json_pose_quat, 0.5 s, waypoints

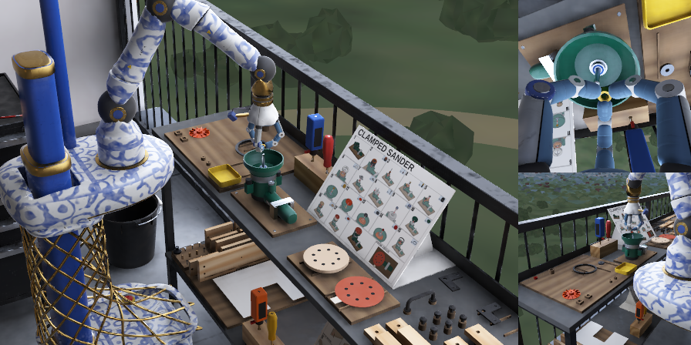R 416 -236 177, 0 0 -100, 73 69 1, 12, tips 0 -13 132, 12 7 132, -12 7 132. Base. Camera -596 -2048 1298, 42 76 -50, 88 -48 0
{"arm": {"position": [0.416, -0.236, 0.177], "rotation": [0.001, 0.395, 0.919, 0.002], "gripper": 0.012, "thumb": [0.000, -0.013, 0.132], "index": [0.012, 0.007, 0.132], "middle": [-0.012, 0.007, 0.132]}, "base": [0.000, 0.000, 0.000]}

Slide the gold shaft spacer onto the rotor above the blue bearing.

{"arm": {"position": [0.413, -0.246, 0.173], "rotation": [0.002, 0.395, 0.918, 0.002], "gripper": 0.000, "thumb": [0.000, -0.011, 0.130], "index": [0.010, 0.005, 0.130], "middle": [-0.009, 0.004, 0.130]}}
